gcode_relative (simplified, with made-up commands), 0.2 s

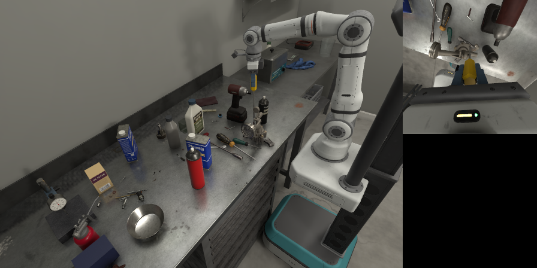R 466 60 316, -6 -2 -100, 46 -89 -1, 25. Base. Camera -59 950 853, 56 -53 -64, -74 -67 -10

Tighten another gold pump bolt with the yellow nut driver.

G91 G1 X1.5 Y-0.8 Z0.1 A1.7 B0.4 C23.5 S15.1
